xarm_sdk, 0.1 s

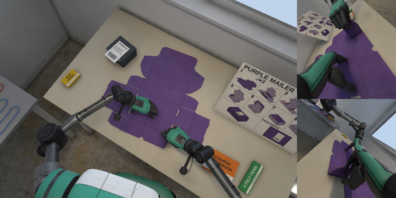R 398 -91 54, 15 32 -94, 37 86 35, 3, tips 18 31 107, 19 54 108, 6 44 72, -10 40 66, -21 39 59. L 494 54 15, 2 -1 -100, -6 100 -1, 91, tips 14 7 124, 21 -96 127, 4 -103 124, -12 -101 122, -28 -101 104. Base. Camera 149 -84 1197, 34 11 -93, 27 -96 -1
right.set_servo_cartesian([397.6, -91.4, 54.1, 159.6, 0.7, 156.8])
right.set_gripper_position(26)
right.move_thumb(17.5, 31.1, 106.9)
right.move_index(19.2, 54.3, 108.4)
right.move_middle(5.9, 43.8, 72.3)
right.move_ring(-9.8, 40.1, 66.5)
right.move_little(-21.5, 39.4, 59.5)
left.set_servo_cartesian([494.1, 54.5, 15.3, -179.2, 1.1, -176.5])
left.set_gripper_position(806)
left.move_thumb(13.7, 6.8, 124.3)
left.move_index(20.7, -95.7, 127.0)
left.move_middle(3.6, -102.9, 124.2)
left.move_ring(-12.5, -100.7, 121.7)
left.move_little(-28.1, -100.9, 104.2)
base.move(0.0, 0.0, 0.0)

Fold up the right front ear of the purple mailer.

right.set_servo_cartesian([396.7, -92.2, 46.9, 160.0, 0.2, 156.7])
right.set_gripper_position(0)
right.move_thumb(18.0, 36.5, 104.4)
right.move_index(19.7, 50.8, 105.3)
right.move_middle(5.8, 43.5, 73.7)
right.move_ring(-9.8, 40.1, 64.5)
right.move_little(-21.3, 39.4, 58.4)
left.set_servo_cartesian([493.5, 58.0, -0.4, -179.9, 0.4, -176.5])
left.set_gripper_position(671)
left.move_thumb(15.3, -3.2, 126.2)
left.move_index(20.5, -95.5, 126.1)
left.move_middle(3.7, -98.0, 125.3)
left.move_ring(-12.4, -100.9, 121.6)
left.move_little(-28.2, -101.1, 104.5)
